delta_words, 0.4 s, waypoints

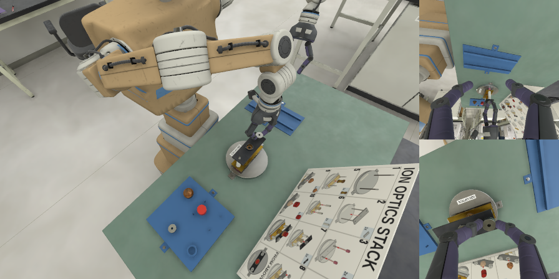R 142 551 358, 0 100 0, 90 0 43, 20, tips 0 -18 145, 0 18 146. L 284 492 625, -23 86 -45, 89 0 -45, 60, tips 0 39 146, 0 -38 146. Base. Camera 663, -4 85 53, 100 5 0

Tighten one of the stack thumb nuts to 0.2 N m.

R up 1 cw 52 close 1t500499500i500501500 L right 0 tipaway 1 close 1t500500500i500500500 B500500501
